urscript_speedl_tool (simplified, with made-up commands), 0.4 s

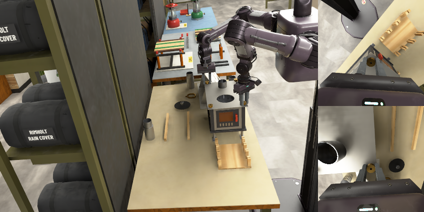R 195 830 1747, 0 100 0, -100 0 8, 24. L 352 830 1434, 0 100 0, -85 0 -53, 24. Base. Camera 1061, -7 48 87, 99 14 0

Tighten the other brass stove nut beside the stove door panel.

right: speedl(in_tool([0.000, 0.000, 0.000, 0.00, 0.00, 2.24]), a=5)
right: rq_move(255)
left: speedl(in_tool([0.000, 0.000, 0.000, 0.00, -0.01, 2.24]), a=5)
left: rq_move(254)
set_base([0.000, 0.000, 0.000])
